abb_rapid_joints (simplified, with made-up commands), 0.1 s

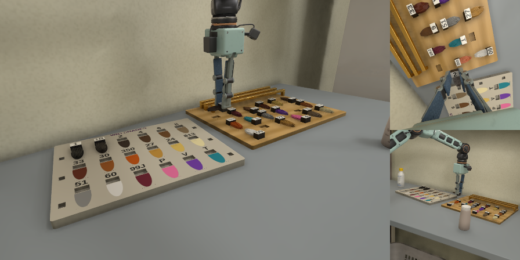R joints 7 51 -26 63 21 71 69, 622 -216 84, 0 1 -100, -98 19 0, 23. Torso joints 352. Base. Camera 153 236 275, 73 -55 -40, -61 -79 -4
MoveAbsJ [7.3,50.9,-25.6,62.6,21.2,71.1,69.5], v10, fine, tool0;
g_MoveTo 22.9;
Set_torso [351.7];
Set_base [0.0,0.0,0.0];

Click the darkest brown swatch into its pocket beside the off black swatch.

MoveAbsJ [4.6,50.4,-22.0,62.3,18.7,71.0,59.3], v300, fine, tool0;
g_MoveTo 0.1;
Set_base [-0.1,0.0,0.0];
